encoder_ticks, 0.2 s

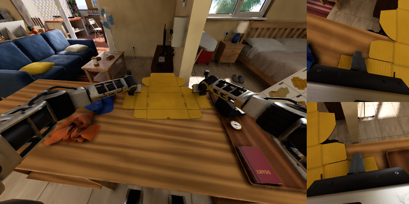R joints 68 22 -77 45 47 -44 29, 718 -238 817, 65 -6 -76, 6 -99 12, 0. L joints 67 25 -82 64 34 -60 58, 670 212 817, 63 19 -76, 15 -98 -13, 0. Torso joints 383. Base. Head 6 44. Camera 122 9 1260, 71 8 -69, 11 -99 0
2827,2298,1167,2558,2588,1545,2381,0,2816,2338,1115,2772,2435,1369,2711,0,383,0,0,2048,2117,2549

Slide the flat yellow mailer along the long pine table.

2829,2368,1125,2705,2567,1481,2474,0,2813,2381,1108,2862,2449,1320,2727,0,382,0,0,2048,2117,2548
